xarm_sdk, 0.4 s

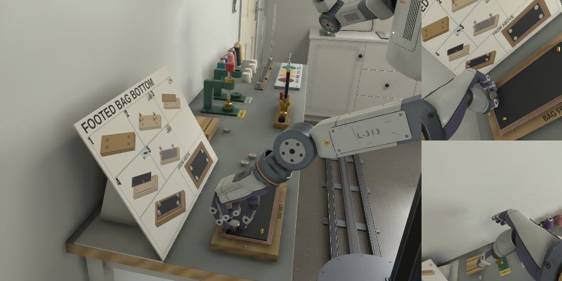R 544 -362 459, 49 66 -57, 75 -65 -11, 96, tips 15 -12 123, 21 106 124, 4 106 125, -13 107 122, -28 104 102. L 557 421 41, 0 1 -100, -97 25 0, 15, tips 15 -32 124, 24 -61 125, 6 -62 125, -10 -42 56, -22 -41 51. Base. Camera 576 1036 515, 5 -90 -43, -100 -6 2
right.set_servo_cartesian([544.4, -361.9, 458.6, -169.4, -54.3, 40.2])
right.set_gripper_position(850)
right.move_thumb(14.9, -12.0, 123.1)
right.move_index(21.1, 105.6, 124.2)
right.move_middle(3.9, 106.3, 125.3)
right.move_ring(-12.5, 106.7, 121.6)
right.move_little(-28.1, 104.4, 102.2)
left.set_servo_cartesian([556.7, 421.3, 41.1, 179.8, 0.4, -104.3])
left.set_gripper_position(130)
left.move_thumb(15.1, -32.1, 124.3)
left.move_index(24.1, -61.5, 125.2)
left.move_middle(5.7, -62.1, 125.3)
left.move_ring(-10.1, -42.3, 56.3)
left.move_little(-21.7, -41.2, 51.1)
base.move(0.0, 0.0, 0.0)

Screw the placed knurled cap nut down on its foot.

right.set_servo_cartesian([544.1, -361.7, 458.8, -169.5, -54.3, 40.3])
left.set_servo_cartesian([557.8, 422.2, 41.9, 179.9, 0.2, -130.6])
left.set_gripper_position(1)
left.move_thumb(13.8, -36.2, 123.3)
left.move_index(23.2, -56.5, 123.6)
left.move_middle(6.2, -58.7, 123.7)
left.move_ring(-10.4, -42.4, 57.2)
left.move_little(-21.3, -41.0, 51.4)
